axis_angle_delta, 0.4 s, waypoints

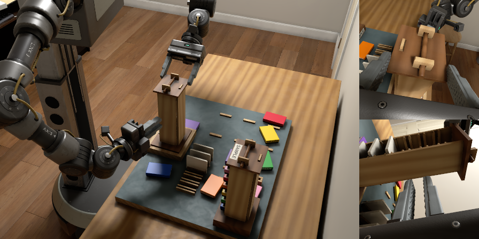R 405 -378 1002, 48 88 1, -6 2 100, 14. L 438 -251 1089, -17 -87 -47, -98 19 0, 81. Base. Camera 653 -1228 1756, -16 75 -64, 98 21 0

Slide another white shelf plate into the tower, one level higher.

right position: 7.2 -2.1 0.6; rotation: -0.55 -0.08 0.83 18.1; gripper: 1.7
left position: 0.0 0.0 0.0; rotation: 0.02 0.47 -0.88 0.1; gripper: 7.1
base: 0.0 0.0 0.0
